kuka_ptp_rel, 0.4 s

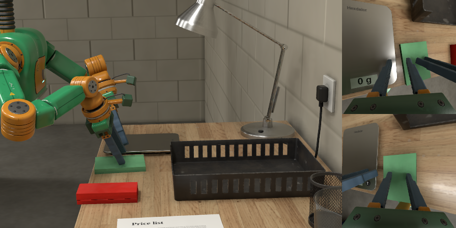R joints 33 59 -41 131 -118 76 62, 353 -129 38, 33 34 -88, -2 -93 -37, 36. L joints 49 12 -61 115 -140 97 81, 356 -43 49, 33 -33 -88, 0 -94 35, 36. Torso joints 847. Camera 456 -1525 504, 2 97 -25, 100 -3 -2

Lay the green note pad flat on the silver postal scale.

R: PTP_REL {A1 -1.34, A2 8.19, A3 4.79, A4 0.15, A5 8.22, A6 -3.21, A7 -4.76}
R: GRIP(36.6)
L: PTP_REL {A1 3.45, A2 -5.26, A3 -4.49, A4 -4.95, A5 -0.58, A6 -1.53, A7 3.83}
